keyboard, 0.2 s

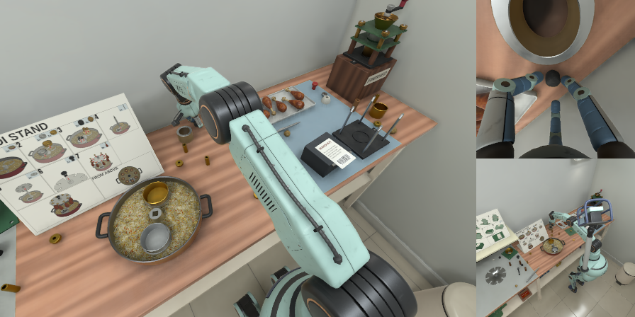R -177 624 695, 7 95 31, -53 -23 82, 46, tips 0 -31 147, 12 13 155, -39 23 147. Base. Head -32 52. Camera 650, 0 79 62, 100 0 0

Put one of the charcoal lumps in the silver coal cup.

> r1 x1 thumb 0 2 0
